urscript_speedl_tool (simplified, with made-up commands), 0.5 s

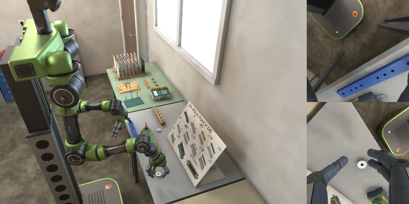R -1 1043 804, 0 100 0, -97 0 23, 38, tips 0 -28 145, 12 27 146, -12 27 146. L -242 1090 1227, -6 99 -11, 45 13 88, 126, tips 0 103 127, 12 -102 129, -12 -100 130. Base. Camera 1935, -1 57 82, 100 2 0

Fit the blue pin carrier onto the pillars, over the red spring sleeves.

right: speedl(in_tool([0.000, 0.000, 0.000, 0.00, 0.00, 0.00]), a=5)
right: rq_move(178)
right: set_thumb([0.000, 0.000, 0.000])
right: set_index([0.000, 0.000, 0.000])
right: set_middle([0.000, 0.000, 0.000])
left: speedl(in_tool([0.002, -0.004, -0.026, 0.00, 0.00, 0.00]), a=5)
left: rq_move(0)
left: set_thumb([0.000, -0.004, 0.001])
left: set_index([0.000, 0.000, 0.000])
left: set_middle([0.000, 0.000, 0.000])
set_base([0.000, 0.000, 0.000])
